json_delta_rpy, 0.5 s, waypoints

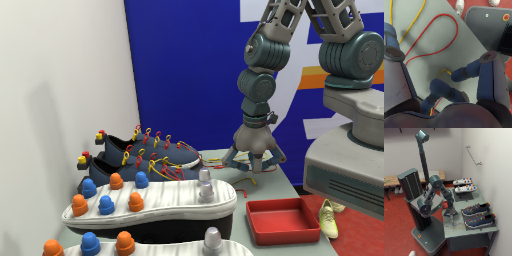R 327 127 20, 9 -8 -99, -77 63 -12, 84, tips 0 -126 136, 21 0 124, 0 -23 99, -20 0 124. Base. Camera -122 708 433, 72 -60 -34, -66 -75 -7

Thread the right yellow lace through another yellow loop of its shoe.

{"arm": {"position": {"x": 6.0, "y": -4.2, "z": -30.9}, "rotation": {"roll": -0.2, "pitch": -0.4, "yaw": 5.6}, "thumb": {"thumb_x": 0.0, "thumb_y": 0.5, "thumb_z": 0.5}, "index": {"index_x": 0.1, "index_y": 0.0, "index_z": 0.4}, "middle": {"middle_x": 0.0, "middle_y": 0.1, "middle_z": 0.5}, "ring": {"ring_x": 0.1, "ring_y": 0.0, "ring_z": -0.1}}}
